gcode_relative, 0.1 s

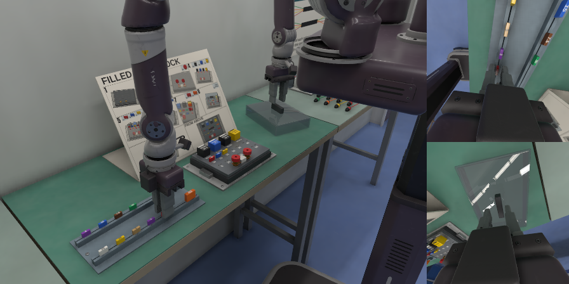R 346 -269 91, -1 0 -100, -49 -87 0, 32. L 331 372 36, 0 1 -100, 99 -15 0, 16. Base. Camera -96 810 554, 48 -72 -49, -83 -56 1

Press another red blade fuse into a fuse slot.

T2 G91 G1 X-0.2 Y0.0 Z-0.5
